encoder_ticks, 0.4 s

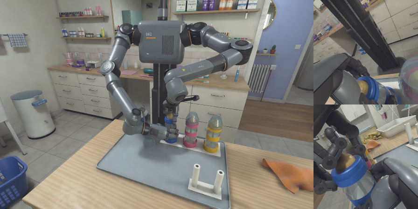R joints 46 18 -69 57 135 -57 -31, 411 119 79, -78 45 -43, 50 87 1, 54, tips 16 11 124, 27 80 125, 6 82 125, -14 43 57. L joints 58 54 -75 105 109 -81 -101, 408 121 149, 0 0 -100, 92 39 0, 53, tips 18 -11 124, 26 -78 125, 6 -81 124, -13 -42 57. Torso joints 833. Camera 1074 185 550, -88 -19 -44, -21 98 0
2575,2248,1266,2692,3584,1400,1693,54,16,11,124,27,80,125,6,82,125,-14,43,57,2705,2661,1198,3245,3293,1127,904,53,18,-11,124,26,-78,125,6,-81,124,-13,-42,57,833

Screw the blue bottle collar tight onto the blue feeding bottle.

2578,2244,1263,2687,3582,1399,1697,39,22,56,111,25,57,120,6,58,118,-13,43,56,2763,2571,1142,3215,3233,976,684,37,20,-55,111,24,-55,120,6,-60,119,-13,-41,57,833
